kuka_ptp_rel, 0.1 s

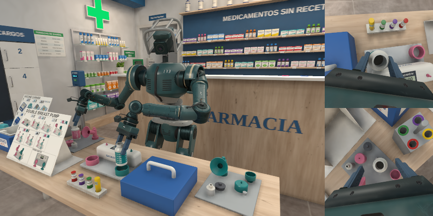R joints -16 43 34 116 -141 92 26, 358 -534 132, 37 -24 -90, -54 -84 0, 90. L joints 62 24 -71 94 -135 77 45, 551 45 133, 45 -16 -88, -33 -94 0, 50. Torso joints 442. Base. Camera 1165 629 522, -84 -49 -23, -50 87 -2

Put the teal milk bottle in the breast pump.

L: PTP_REL {A1 -0.65, A2 -0.08, A3 -0.32, A4 -0.75, A5 -0.57, A6 -1.00, A7 -0.19}
L: GRIP(40.5)
